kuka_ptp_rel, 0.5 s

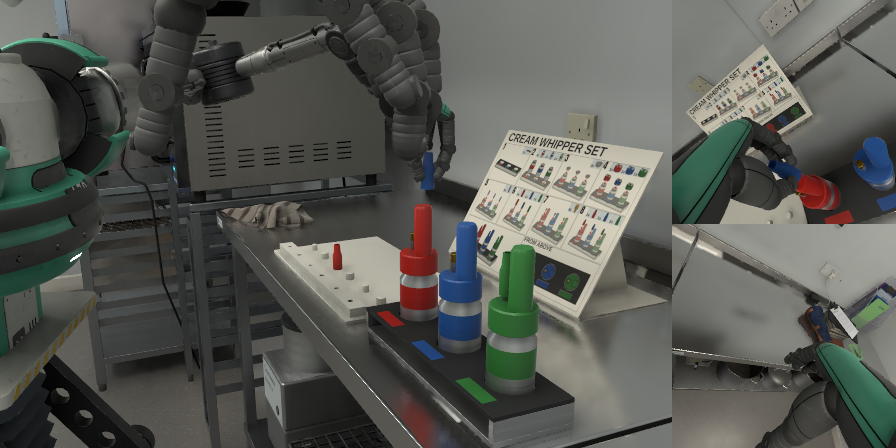R joints 122 96 -75 121 -91 101 -146, 339 -403 398, -1 0 -100, 98 -19 -1, 96, tips 15 -12 123, 21 106 124, 4 106 125, -13 107 122, -28 104 102. L joints 103 52 -88 107 64 -90 76, 527 207 268, 0 0 -100, -92 -38 0, 10, tips 15 -34 124, 25 -58 125, 6 -60 126, -10 -42 56, -22 -42 51. Torso joints 347. Base. Camera 351 -692 426, 5 97 -25, 100 -6 -3

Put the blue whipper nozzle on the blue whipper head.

R: PTP_REL {A1 -0.05, A2 -0.01, A3 -0.05, A4 0.13, A5 -0.04, A6 -0.06, A7 0.12}
L: PTP_REL {A1 -3.88, A2 -10.80, A3 -2.28, A4 -5.99, A5 -4.00, A6 1.43, A7 6.20}
L: GRIP(0.0)
